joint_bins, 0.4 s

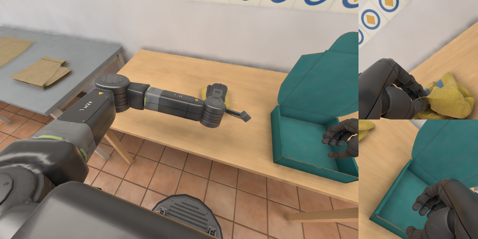R joints 114 86 -104 136 -113 71 -126, 377 -317 202, 0 0 -100, 100 0 0, 26, tips 15 26 124, 21 68 125, 4 67 126, -13 67 122, -28 70 109. L joints 76 20 -95 103 6 -83 93, 558 4 117, 49 1 -87, -87 1 -49, 0, tips 14 -39 125, 20 -53 126, 4 -51 126, -13 -47 122, -28 -49 109. Torso joints 285. Base. Head 18 51. Camera 86 22 566, 56 20 -80, 32 -95 -2

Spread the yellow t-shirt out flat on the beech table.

128 128 128 128 128 128 128 70 128 128 128 128 128 128 128 128 128 128 128 128 128 128 128 121 129 127 135 129 123 130 0 128 128 128 128 128 128 128 128 128 128 128 128 128 128 128 128 128 128 128 128 128
